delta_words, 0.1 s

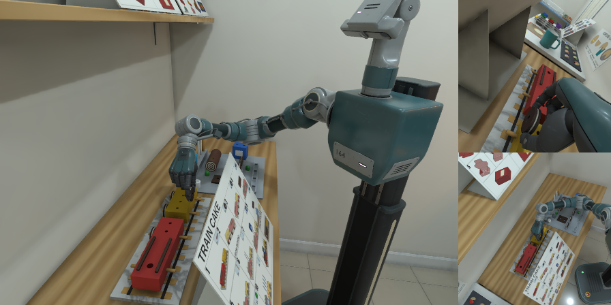R -110 495 739, 9 98 -18, -13 -17 -98, 26, tips 15 18 124, 15 73 125, 7 45 63, -10 43 56, -22 42 51. Base. Camera 615, 1 43 90, 100 -3 0

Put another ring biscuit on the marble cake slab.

R left 37 up 8 near 42 tipnear 2 close 15t500512498i502489498m500500500r500500500l501499501 B500500500
